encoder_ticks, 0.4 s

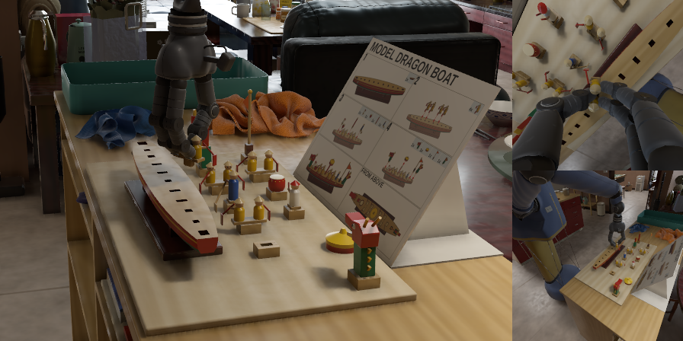R joints 121 31 -125 107 -66 20 -33, 751 -178 136, -1 -1 -100, -97 -25 2, 2, tips 0 -13 176, 15 12 178, -15 11 177. Torso joints 627. Camera 41 -1227 525, 60 73 -32, 78 -62 2
3421,2401,624,3262,1296,2277,1673,2,0,-13,176,15,12,178,-15,11,177,627

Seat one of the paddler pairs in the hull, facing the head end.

3430,2326,610,3252,1331,2301,1297,0,0,-1,170,15,2,173,-15,2,173,629
